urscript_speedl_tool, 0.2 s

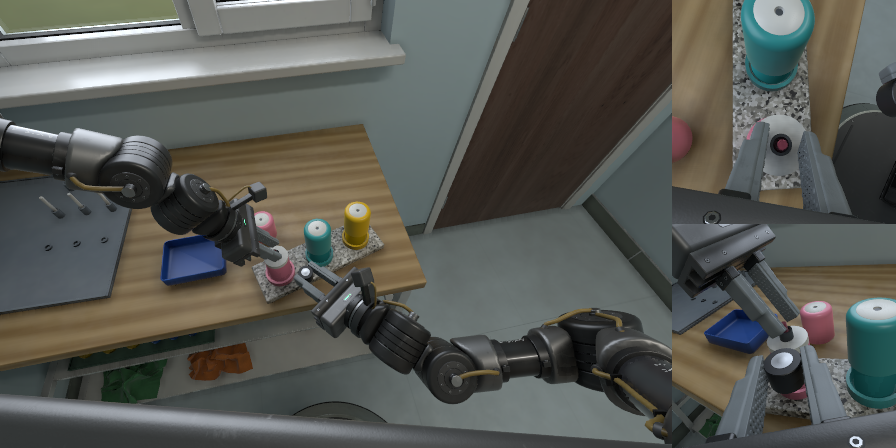R -54 553 280, -72 23 65, 67 0 74, 27. L -128 566 345, 50 86 14, 26 0 -97, 24. Base. Camera 691, 0 81 58, 100 0 0

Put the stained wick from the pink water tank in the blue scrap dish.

speedl(in_tool([0.000, 0.000, 0.000, 0.00, 0.00, 0.00]), a=5) # right
rq_move(255) # right
speedl(in_tool([0.000, 0.000, 0.000, 0.00, 0.00, 0.00]), a=5) # left
rq_move(238) # left
set_base([0.000, 0.000, 0.00])
